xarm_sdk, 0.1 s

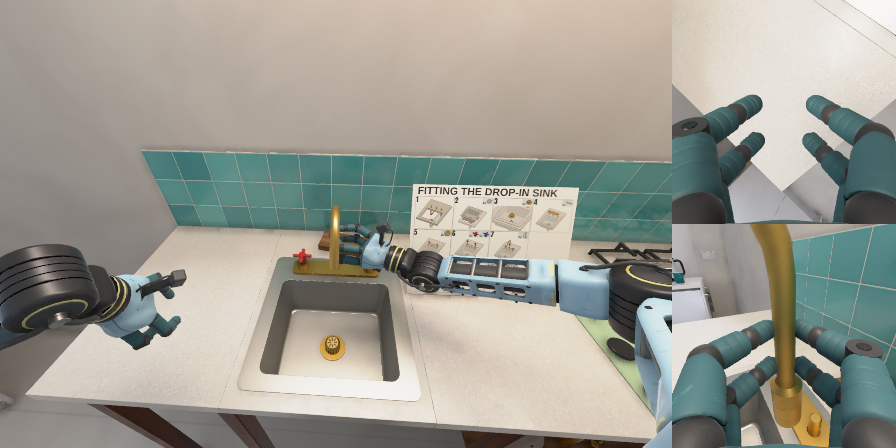R 594 -103 1057, 64 77 0, 77 -64 0, 11, tips 18 -13 129, 19 14 130, -19 15 131, -19 -12 131. L 454 252 1055, 46 2 -89, -85 -30 -44, 34, tips 18 25 131, 19 -25 131, -19 -25 131, -19 25 131. Base. Head -11 38. Camera 139 -16 1459, 78 -15 -61, -18 -98 0
right.set_servo_cartesian([593.8, -103.1, 1056.8, 115.4, -89.7, 114.6])
right.set_gripper_position(82)
right.move_thumb(18.4, -13.0, 129.5)
right.move_index(18.6, 13.9, 130.5)
right.move_middle(-18.6, 14.9, 130.7)
right.move_ring(-18.6, -12.1, 130.7)
left.set_servo_cartesian([453.9, 251.6, 1055.2, -153.7, -6.7, -73.8])
left.set_gripper_position(260)
left.move_thumb(18.5, 25.3, 131.4)
left.move_index(18.6, -25.0, 130.9)
left.move_middle(-18.6, -25.2, 130.9)
left.move_ring(-18.6, 24.9, 131.0)
base.move(0.0, 0.0, 0.0)
head.move(-10.6, 37.6)

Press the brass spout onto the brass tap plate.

right.set_servo_cartesian([608.5, -106.6, 1054.0, 224.4, -89.1, 5.7])
right.set_gripper_position(0)
right.move_thumb(18.5, 12.4, 114.6)
right.move_index(18.6, -28.1, 98.5)
right.move_middle(-18.6, -27.4, 99.9)
right.move_ring(-18.6, 29.0, 100.6)
left.set_servo_cartesian([453.9, 251.7, 1055.2, -153.6, -6.7, -73.8])
left.set_gripper_position(258)
left.move_thumb(19.0, 24.7, 131.5)
left.move_index(18.6, -24.9, 131.0)
left.move_middle(-18.6, -25.5, 130.8)
left.move_ring(-18.6, 24.8, 131.1)
base.move(0.0, 0.1, 0.0)
